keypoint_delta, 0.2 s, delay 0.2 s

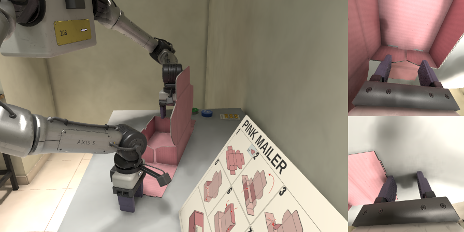R -114 471 551, 0 100 0, -25 0 -97, 49. L -8 400 966, 0 100 0, -97 0 26, 63. Base. Camera 483, 0 38 92, 100 0 0

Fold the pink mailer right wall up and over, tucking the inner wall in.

R501482508504498513500503504 L497512500502500501502499501 B500500500
